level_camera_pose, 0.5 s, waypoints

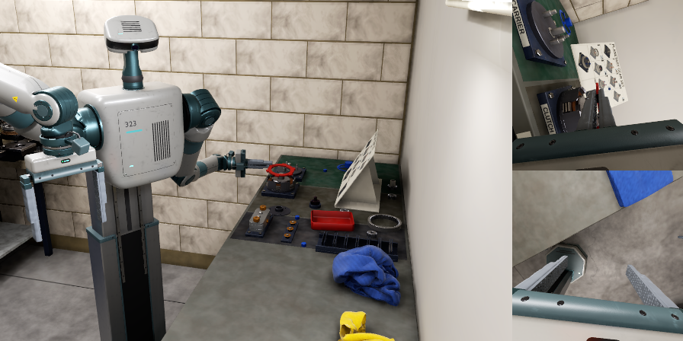R -395 465 933, 0 100 0, -75 0 -66, 128. L 71 763 2189, 100 2 -5, 1 -99 -11, 6. Base. Camera 880, 0 34 94, 100 -1 0
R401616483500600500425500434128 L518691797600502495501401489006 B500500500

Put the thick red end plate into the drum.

L517696796600504502504400496000
